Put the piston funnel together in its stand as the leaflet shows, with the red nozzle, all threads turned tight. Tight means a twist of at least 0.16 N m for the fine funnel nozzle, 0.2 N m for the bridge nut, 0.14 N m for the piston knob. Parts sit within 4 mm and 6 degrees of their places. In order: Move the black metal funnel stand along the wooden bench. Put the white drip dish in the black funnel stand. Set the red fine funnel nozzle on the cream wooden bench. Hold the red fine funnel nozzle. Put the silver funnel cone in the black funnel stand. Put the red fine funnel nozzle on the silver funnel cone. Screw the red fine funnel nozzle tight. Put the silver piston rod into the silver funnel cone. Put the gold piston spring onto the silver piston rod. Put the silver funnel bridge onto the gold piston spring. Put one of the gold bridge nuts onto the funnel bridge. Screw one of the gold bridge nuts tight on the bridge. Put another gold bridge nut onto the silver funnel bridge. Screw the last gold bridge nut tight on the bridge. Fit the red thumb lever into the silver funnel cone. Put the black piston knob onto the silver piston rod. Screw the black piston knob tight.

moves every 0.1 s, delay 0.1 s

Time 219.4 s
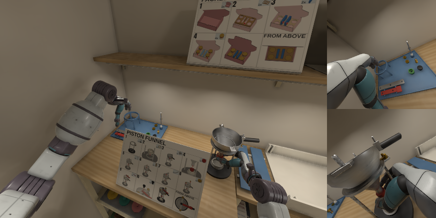C532 R581652366438547563572500570039t522528653i530588655m506588655e575667207 L437618417493600501486500401119t522530642i530354643m505354644e386618303

Rt500504501i500493500m500494500
hold
Rt500506500i500498500m500494500
Rt500503499i500500499m500494499
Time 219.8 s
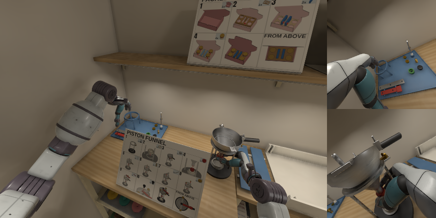C532 R581652366439547563572500570032t522531654i530583655m506583655e575667207 L437618417493600501486500401119t522530642i530354643m505354644e386618303

Rt500501499m500494499
Rt500505499i500494499m500499499
Rt500510498i500491499m500498499
hold
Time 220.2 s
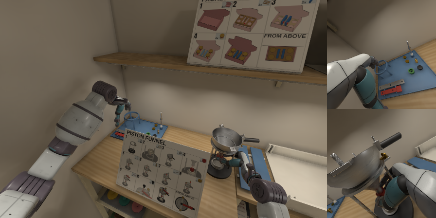C532 R581652366439547563572500570029t522532653i530583655m506580655e575667207 L437618417493600501486500401119t522530642i530354643m505354644e386618303

Rt500511498i499492498m500497499
R500500500500497500500t501512498i499491498
R502501502500487500500t501514497i499490497m500496498e524495507
R504501504500476500500t501515496i500489497e543489517
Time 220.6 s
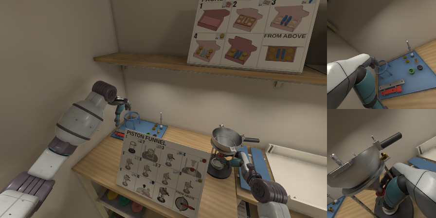C532 R581652366437547561570500572027t522533653i530582655m505580655e576667207 L437618417493600501486500401119t522530642i530354643m505354644e387618303

R505501505500467500500i500488496e551485529
R505500506500464500500i500488497e558479537
R505500506500465500500e554476542
R504499505500468500500e544476544
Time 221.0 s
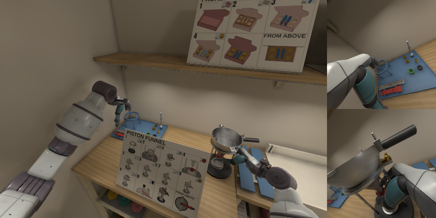C532 R581652367416547528532500595026t522534653i530583655m505579654e595661217 L437618417493600501486500401119t522530642i530354643m505354644e386618303

R503499503500478500500e526483532
hold
hold
hold
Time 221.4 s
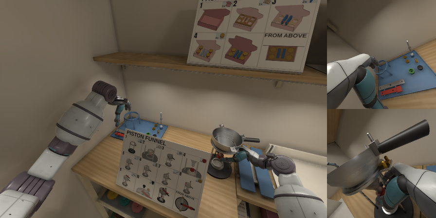C532 R582652367412547506507500600026t522534653i530583655m505579654e607655229 L437618417493600501486500401119t522530642i530354643m505354644e386618303

Rt500511497i499488497m501497499
Rt500504499i500495499m500499500
Rt500499500i501500500m500500499
Ri500501500m500501500
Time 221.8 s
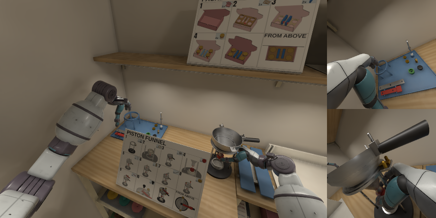C532 R582652367412547506507500600028t522533653i531585656m505580654e607655230 L437618417493600501486500401119t522530642i530354643m505354644e386618303

Rt500499500
Rt500499500i499501500m500501500
R501500500t500498500i500502500m500502500
Rt500496500i500504499m500507500
Ri500503499m500507500
Ri500501499m500505500
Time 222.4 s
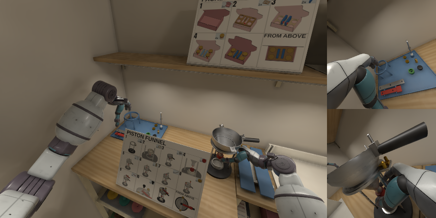C532 R582652367412547506507500600036t522530653i530588655m505585654e607655230 L437618417493600501486500401119t522530642i530354643m505354644e386618303

Ri500499500
R499500498500509500500t500499500
R498500496500521500500m501500500
R496501494500530500500
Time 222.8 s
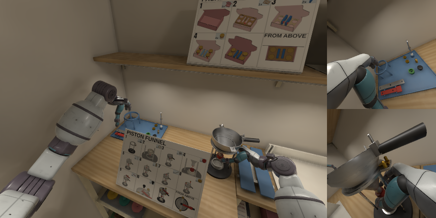C532 R582652367413547513515500599039t522529653i530588655m505588654e606655228 L437618417493600501486500401119t522530642i530354643m505354644e386618303

R496499493500534500500e464518455
R495499494501534500500e450520462
R494499495501532500500e436521473
R494500497501527500500e440517483
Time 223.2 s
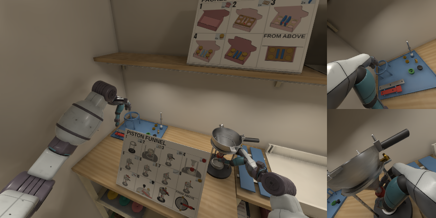C532 R582652367427547550557500582039t522528653i530588655m506588654e592663212 L437618417493600501486500401119t522530642i530354643m505354644e386618304

R497498499501516500500e466508492
hold
R501500500500501500500
hold
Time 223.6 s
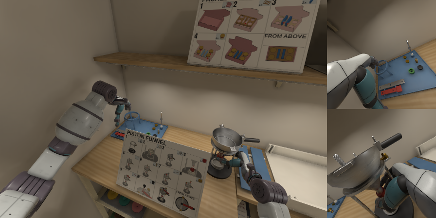C532 R581652366438547563572500570039t522528653i530588655m506588654e576667207 L437618417493600501486500401119t522530642i530354643m505354644e387618303

hold
Rt500502500i499497500m500498500
Rt500504500i499494500m500496500
Ri500494500m500496500
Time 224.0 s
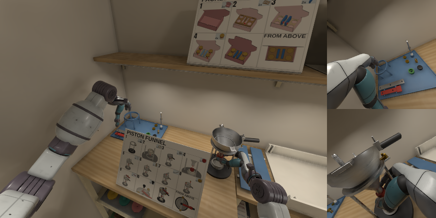C532 R581652366438547563572500570037t522529653i530586655m506587654e576667207 L437618417493600501486500401119t522530642i530354643m505354644e387618303

Rt500504500i500494500m500496500
Rt499503500i500500499m500496500
Rt499499500m500496500
Rm500496500
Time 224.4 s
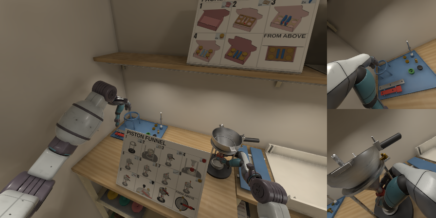C532 R581652366438547563572500570031t522532653i530584655m506582654e576667207 L437618417493600501486500401119t522530642i530354643m505354644e386618303

Rt500504500i500496500m499500500
Rt501509498i500493499m500499499
Rt501509498i500493499m500499499
Rt500506499i500495499
Rt500507499i500494499
R501501501500496500500t500508498m500498499e508498502
R502501502500485500500t501509498i500493498e526494510
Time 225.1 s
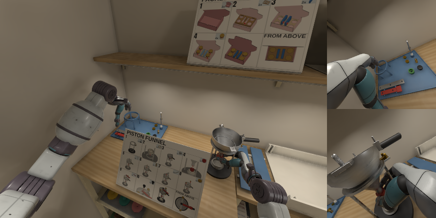C532 R581652366438547563572500570029t521532653i530583655m506581654e576667207 L437618417493600501486500401119t522530642i530354643m505354644e386618303

R504501504500474500500t501510498i500492498e546488519
R505502506499466500500t501511498i500491498m500497500e555483530
R505500507500463500500t500512497i499490497m500497499e558478539
R504500506500465501500i499489497e552476543
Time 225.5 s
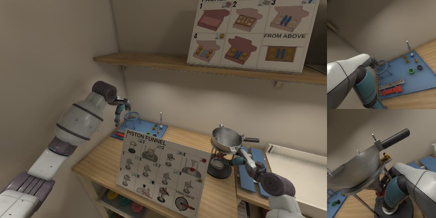C532 R581652367422547541547500588027t523534653i530583655m506580654e591663214 L437618417493600501486500401119t522530642i530354643m505354644e386618304

R503500505500470501500t500514497i499489497m500497499e540477542
R502499503500481500500
hold
hold
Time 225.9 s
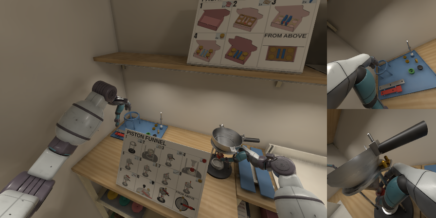C532 R582652367412547507508500600027t522534653i530582654m505579654e607655229 L437618417493600501486500401119t522530642i530354643m505354644e386618303

hold
Rt499510498i500491498m501498500
Rt500503499i500497499m500499499
Rt500499500i500500499m500500499
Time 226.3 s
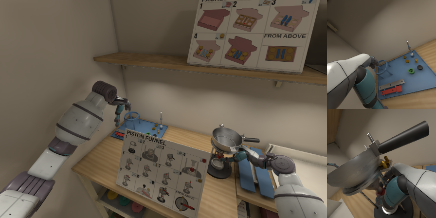C532 R582652367412547506507500600027t522534653i530583655m505580654e607654230 L437618417493600501486500401119t522530642i530354643m505354644e386618303

Ri500501500m500501500
Rt500499500m500501500
Rt500499500i500501500m500501500
Rt500497500i500502500m500503500
Rt500496500i500503500m500504500
Rm500504500
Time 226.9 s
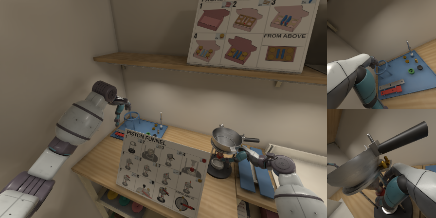C532 R582652367412547506507500600032t522532653i530586655m505582654e607654230 L437618417493600501486500401119t522530642i530354643m505354644e386618303

Rm500503500
R500500499500501500500i500499500
R499500498500511500500t499500500
R498500496500523500500m500501500
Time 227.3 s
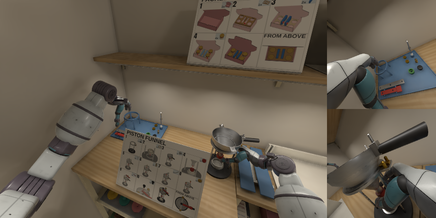C532 R582652367412547507507500600038t522529653i530588655m505587654e607655229 L437618417493600501486500401119t522530642i530354643m505354644e386618303

R496500493500531500500
R495499493500534500500e462519456
R494499494501534500500e447521465
R494500495501532500500e435521475
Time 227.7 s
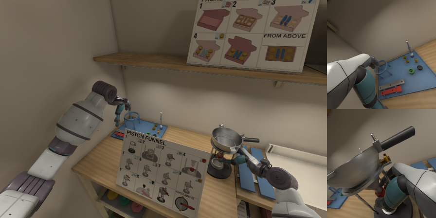C532 R582652367421547538544501590038t521529653i530587655m505587654e596661214 L437618417493600501486500401119t522530642i530354643m505354644e386618304

R496500497501525500500e444515485
Re471506494
R499500500500504500500e491502499
Re499501500
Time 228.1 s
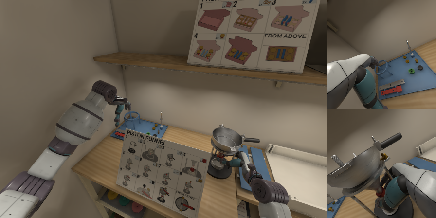C532 R582652366438547563571500570038t521529653i530587655m505588654e577667207 L437618417493600501486500401119t522530642i530354643m505354644e387618303

hold
hold
hold
Rt500502500i500498500m501499500
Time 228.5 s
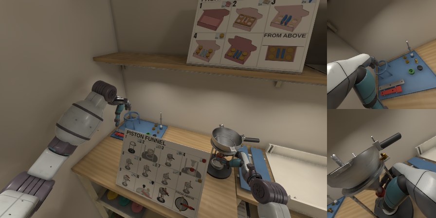C532 R581651366438547563572500570038t521529653i530587655m505588654e576667207 L437618417493600501486500401119t522530642i530354643m505354644e386618303

Rt500505500i500495500m501496500
Rt500505500i500495500
Rt500505500i500499500m500496501
R500500500t500499500i500501500m500496501
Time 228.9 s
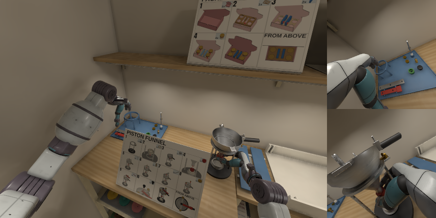C532 R581652366438547563571500570032t521532653i530585655m506584654e576667207 L437618417493600501486500401119t522530642i530354643m505354644e386618303

Rm500496501
Rm500494500
Rt500506499i500495499m500498499
Rt501510498i500493498m500498498
Rt501509498i500495499
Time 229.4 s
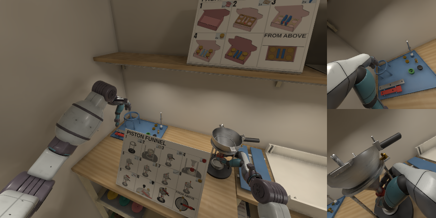C532 R581652366438547563571500570030t521532653i530584655m506580655e576667207 L437618417493600501486500401119t522530642i530354643m505354644e386618303

Rt501509498i500496499
Rt501509498i499494499m500497499
Rt501510498
hold
R500500500500498500500i500493498
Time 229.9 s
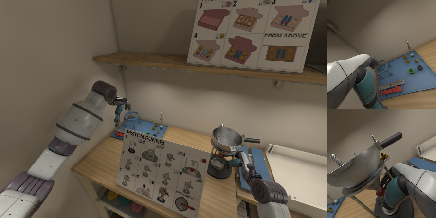C532 R581652366438547563571500570028t521533653i530584655m506581654e576667207 L437618417493600501486500401119t522530642i530354643m505354644e386618303

R502500502500489500500e519495507
R504500503500477500500e540489516
R505500505500469500500t500510498e549485527
R505500506500465500500t500512497i500492498e556480535
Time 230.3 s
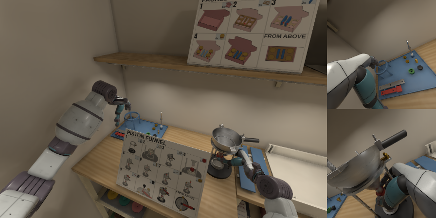C532 R581652367427547549556500583028t522533653i530584654m506580654e584665210 L437618417493600501486500401119t522530642i530354643m505354644e387618304

R505499506500465500500t500513497i500491498m500497499e554476541
R504499505500467500500t500514497e546475544
R503499504500476500500
R502499501500488500500
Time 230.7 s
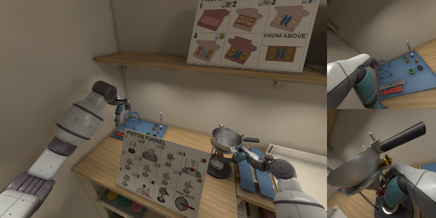C532 R581652367413547511512500599027t522534653i530584654m506580654e604657225 L437618417493600501486500401119t522530642i530354643m505354644e386618303

R501499499
hold
Rt500512497
Rt500505499i500495499m500498499
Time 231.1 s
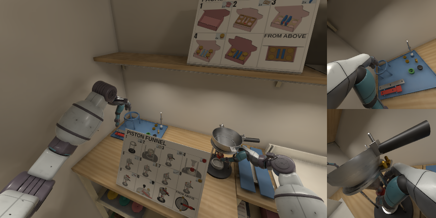C532 R582652367412547506507500600027t522535653i530584654m506580654e608654230 L437618417493600501486500401119t522530642i530354643m505354644e387618303

Rt500499500i500499500m500499500
Ri500501500m500501500
Rt500499500
Ri500501500m500501500
Rt500498500i500501500m500501500
Rt500496500i500503500m500504500
Ri500504499m500504499
Ri500502500
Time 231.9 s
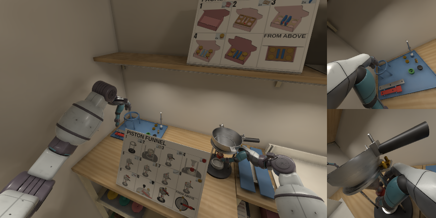C532 R582652367412547506507500600034t522531653i530588655m505583655e608654230 L437618417493600501486500401119t522530642i530354643m505354644e386618303

Ri499500500m500503500
R499500499500507500500t500499500i500498500m500502500
R498500497500519500500i500497500
R497500494500528500500i500498500
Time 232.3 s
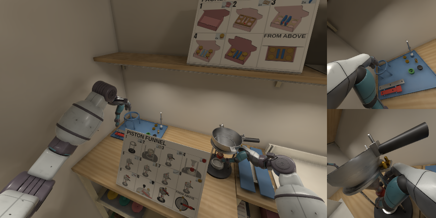C532 R582652367412547509510500600039t521529653i530589655m505588654e607655228 L437618417493600501486500401119t522530642i530354643m505354644e386618303

R496499493500532500500e466519455
R496499494501533500500e457519461
R495500495501532500500e439522471
R494500496501530500500e436519480
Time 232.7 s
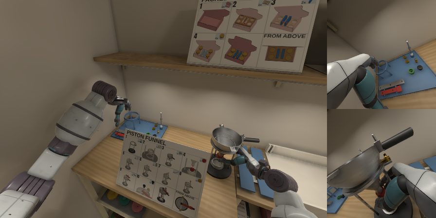C532 R582652367423548543549501587039t521528653i530587655m505588654e594662212 L437618417493600501486500401119t522530642i530354643m505354644e386618304

R495499498500519500500e457511489
R498499499501508500500e483504496
hold
hold
